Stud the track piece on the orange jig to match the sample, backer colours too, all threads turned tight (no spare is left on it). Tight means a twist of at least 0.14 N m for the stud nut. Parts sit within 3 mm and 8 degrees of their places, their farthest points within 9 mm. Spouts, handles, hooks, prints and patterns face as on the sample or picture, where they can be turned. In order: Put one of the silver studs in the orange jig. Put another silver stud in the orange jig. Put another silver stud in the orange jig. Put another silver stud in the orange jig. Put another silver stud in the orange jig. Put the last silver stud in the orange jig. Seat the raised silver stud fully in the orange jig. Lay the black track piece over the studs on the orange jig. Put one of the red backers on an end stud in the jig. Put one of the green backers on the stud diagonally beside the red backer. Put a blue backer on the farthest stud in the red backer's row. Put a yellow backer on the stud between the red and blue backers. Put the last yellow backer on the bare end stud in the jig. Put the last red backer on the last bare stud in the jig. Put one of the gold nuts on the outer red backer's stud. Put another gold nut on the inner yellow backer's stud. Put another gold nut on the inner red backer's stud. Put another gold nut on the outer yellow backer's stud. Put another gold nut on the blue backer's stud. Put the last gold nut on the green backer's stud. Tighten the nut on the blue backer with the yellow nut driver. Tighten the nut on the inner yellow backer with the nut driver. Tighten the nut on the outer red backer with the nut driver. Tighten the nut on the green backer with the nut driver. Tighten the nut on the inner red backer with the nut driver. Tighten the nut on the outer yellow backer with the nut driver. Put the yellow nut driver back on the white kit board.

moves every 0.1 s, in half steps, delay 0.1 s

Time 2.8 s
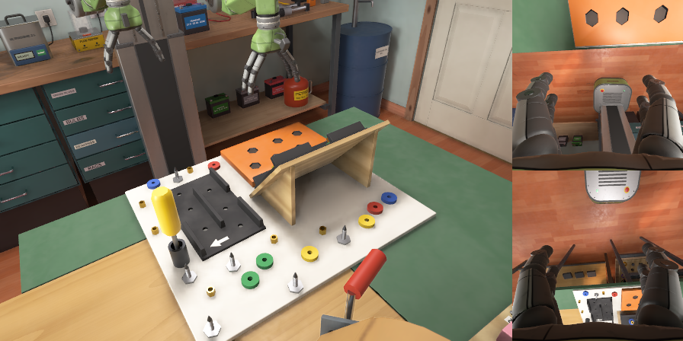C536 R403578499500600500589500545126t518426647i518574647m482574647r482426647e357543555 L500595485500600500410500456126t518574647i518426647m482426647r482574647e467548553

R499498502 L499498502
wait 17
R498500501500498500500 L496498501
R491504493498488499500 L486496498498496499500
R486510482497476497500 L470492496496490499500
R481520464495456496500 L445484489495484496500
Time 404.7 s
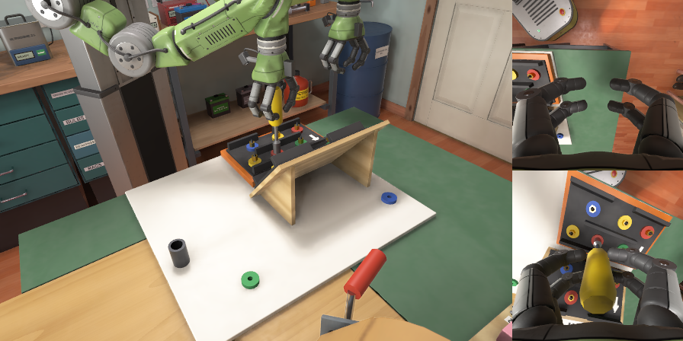C536 R500595434500600501552499585027t518478630i518521631m482521630r482478631e426554443 L552593489500600500586500551030t518523631i518477631m482478630r482523631e481541519

R497498500500388500500
R497500500500386500500
R498500501500386497500
R498500501499386498500
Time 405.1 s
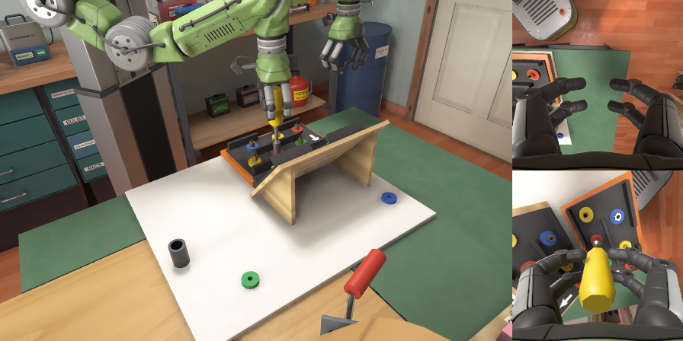C536 R500595434500600501473499596027t518478630i518521631m482521630r482478631e426550443 L552593489500600500586500551030t518523631i518477631m482478630r482523631e481541519

R497498500499386498500
R497498500500386500500
R497498500500388500500
R498498501500388500500
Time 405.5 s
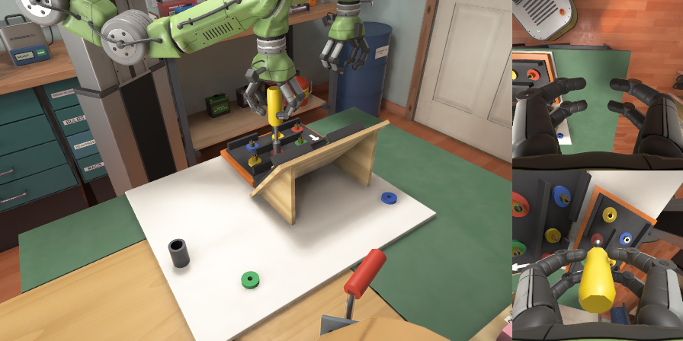C536 R500595434500600501411500545027t518478630i518521631m482521630r482478631e425547443 L552593489500600500586500551030t518523631i518477631m482478630r482523631e481541519

R498498501500386497500
R497498500500386497500
R497500500499388498500
R497500500500386500500
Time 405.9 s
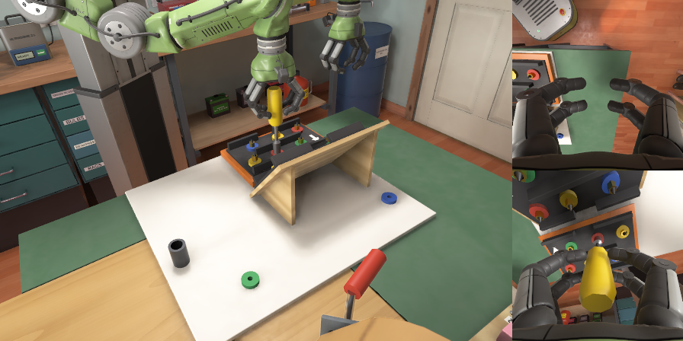C536 R500595434500600501406501465027t518478630i518521631m482521630r482478631e424544443 L552593489500600500586500551030t518523631i518477631m482478630r482523631e481541519

R497500500500388500500
R497498500500392497500
R498498501500402497500e500496500
R497498500499422498500
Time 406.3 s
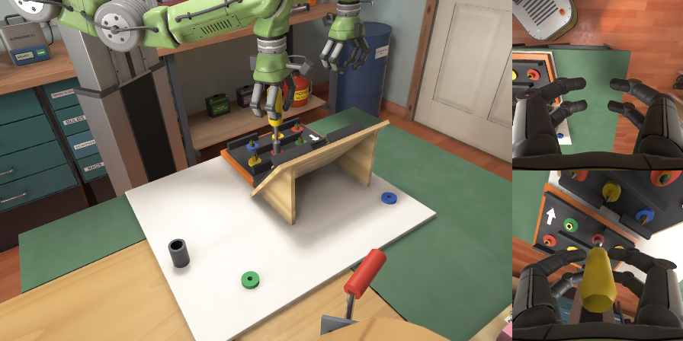C536 R500595434500600501460501408027t518478630i518521631m482521630r482478631e424540443 L552593489500600500586500551030t518523631i518477631m482478630r482523631e481541519

R497498500500444500500
R497498500500470500500
R500498500500490500500
R498500501
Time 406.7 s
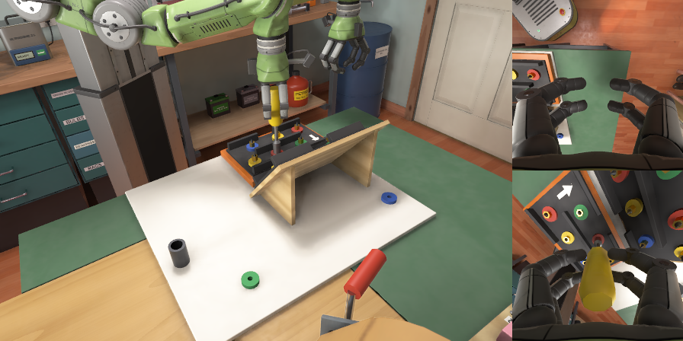C536 R500595434500600501502501400027t518478630i518521631m482521630r482478631e424539443 L552593489500600500586500551030t518523631i518477631m482478630r482523631e481542519

hold
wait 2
R497500500t500505500i500495499m500495500r500506499
R497502500
Rt500505500i500495500
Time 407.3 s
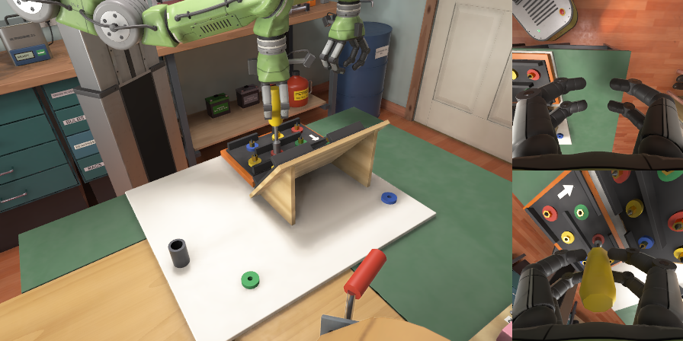C536 R500595434500600501503501400025t518479630i518520631m482520630r482479631e424539443 L552593489500600500586500551030t518523631i518477631m482478630r482523631e481542519

R498500501500502500500t500503500i500495500m500495500r500505500
R498498501500510500500t500499500i500495500m500495500r500505500
R497498500500524500500t500500499i500496498m500496498r500504498
R497500500500546500500t500507495i500488492m500488492r500512492
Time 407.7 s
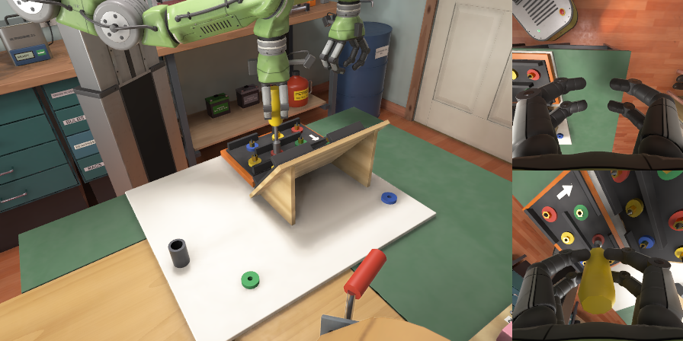C536 R500595434500600501500501400016t518483631i518516631m482516631r482484631e424540443 L552593489500600500586500551030t518523631i518477631m482478630r482523631e481542519

R497500500500568500500t500510494i500485490m500484490r500517489
R497498500500588500500t500510494i500484490m500484490r500518489
R497498500500600500500t500512493i500481488m500482488r500520487
R498498501500604500500t500513492i500479486m500479486r500522485
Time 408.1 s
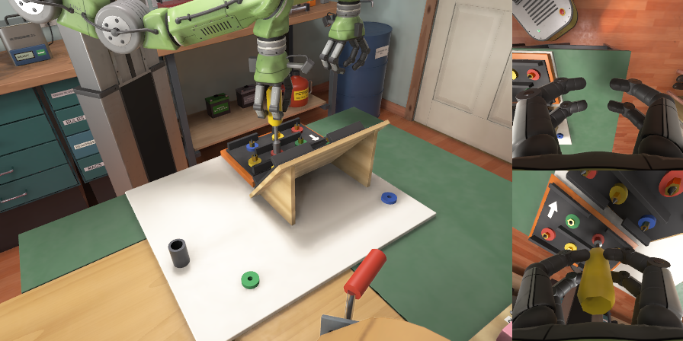C536 R500595434500600501455501411016t518483630i518515631m482515631r482484631e424542443 L552593489500600500586500551030t518523631i518477631m482478630r482523631e481542519

R498498501500606500500
R498498501500606500500m500478485
R497498500501606502500
R497498500501606502500
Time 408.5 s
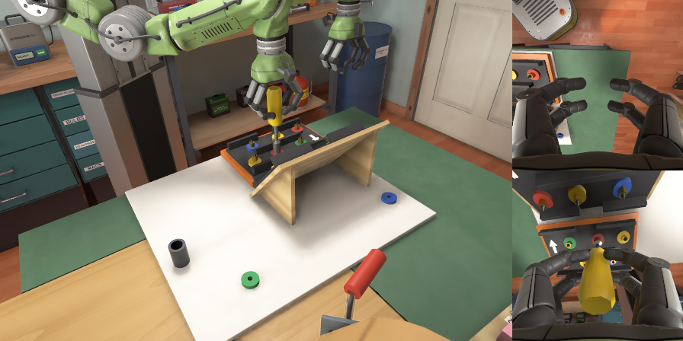C536 R500595434501600501406501466016t518483630i518515631m482515630r482484631e424546443 L552593489500600500586500551030t518523631i518477631m482478630r482523631e481542519

R498498501501606502500
R498498501498606501500
R497498500498606501500
R497498500500606500500
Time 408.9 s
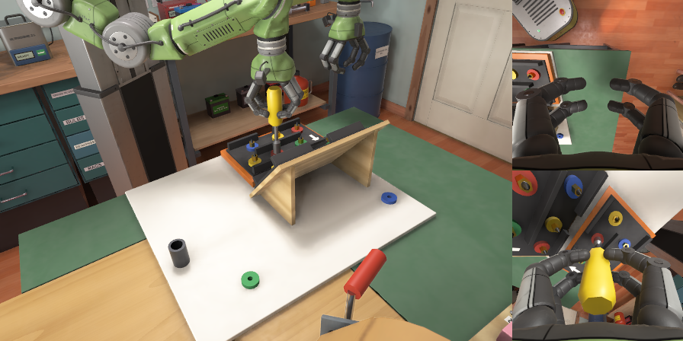C536 R500595434500600500409500541016t518483630i518515631m482515630r482484631e425549443 L552593489500600500586500551030t518523631i518477631m482478630r482523631e481542519

R497498500501606502500
R498498501501606502500
R498498501500606500500
R497498500500606500500
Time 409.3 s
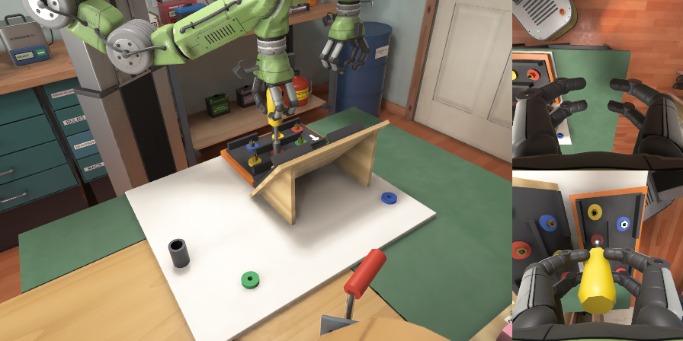C536 R500595434500600501464500593016t518483630i518515631m482515631r482484631e426553443 L552593489500600500586500551030t518523631i518477631m482478630r482523631e481542519

R497498500501606502500
R498498501501606502500
R498498501500606500500e504504499
R497498500500606500500i500478485
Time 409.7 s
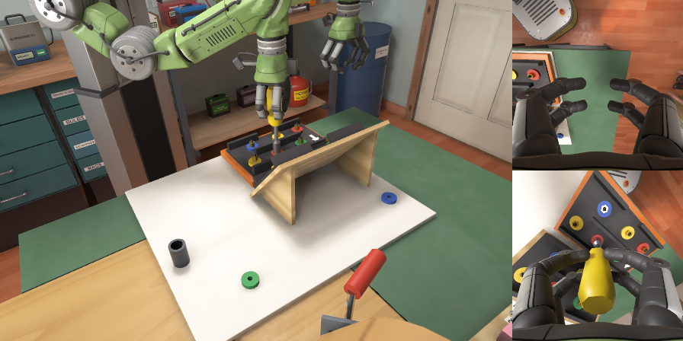C536 R500595434500600501539499592016t518483630i518515631m482515630r482484631e427556443 L552593489500600500586500551030t518523631i518477631m482478630r482523631e481542519

R497498500500604500500
R498498501500606500500
R498498501500606500500
R497498500503606500500
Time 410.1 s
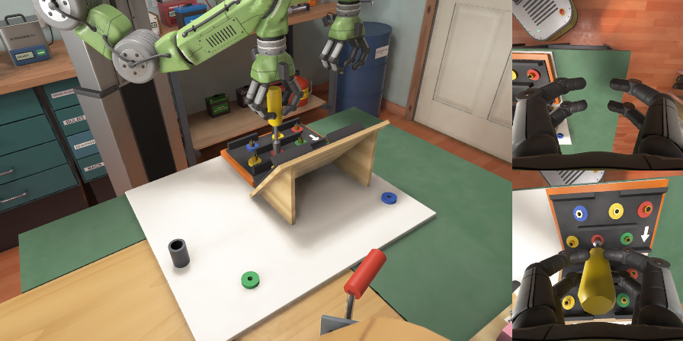C536 R500595434500600500592500539016t518483630i518515631m482515630r482484631e428558443 L552593489500600500586500551030t518523631i518477631m482478630r482523631e481541519

R497498500503606500500
R497498500500606500500
R498498501500604500500
R498498501500596500500
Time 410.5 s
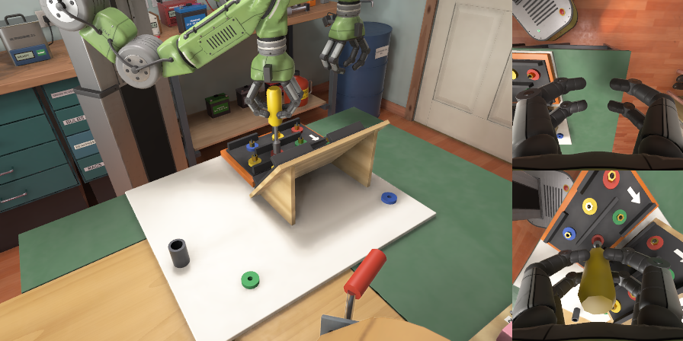C536 R500595434500600501593500464016t518483630i518515631m482515630r482484631e429561442 L552593489500600500586500551030t518523631i518477631m482478630r482523631e481541519

R497498500500584500500
R497498500500566500500
R498498501500546500500
R498498501500524500500
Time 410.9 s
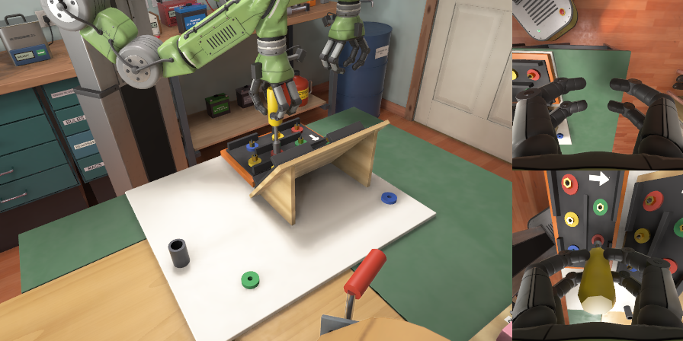C536 R500595434500600500555500417016t518483630i518515631m482515630r482484631e429561442 L552593489500600500586500551030t518523631i518477631m482478630r482523631e481541519

Rt501509496i500483489m500483490r500518489
Ri500484490m500484491r500516490
hold
Rt500505497i500488493m500488493r500513493
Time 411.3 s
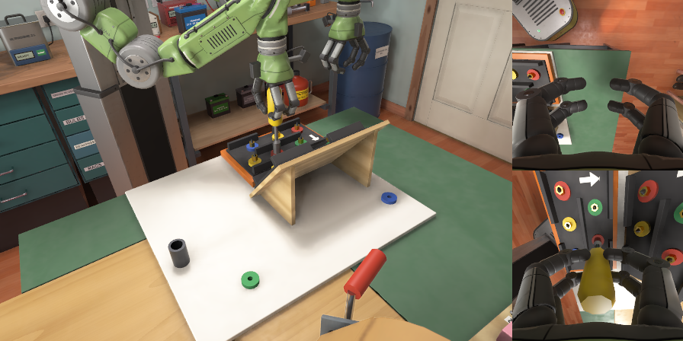C536 R500595434500600500546500411015t519484630i518515631m482515630r482484631e429561442 L552593489500600500586500551030t518523631i518477631m482478630r482523631e481541519

R497496500t500501499i500496498m500496498r500505498
R497496500502498499500t500498500i500501500m500501500r500500501
R497496500502496499500t500497500i500502500m500502500r500499500
R497498500500492500500t500497500i500503500m500503500r500498500
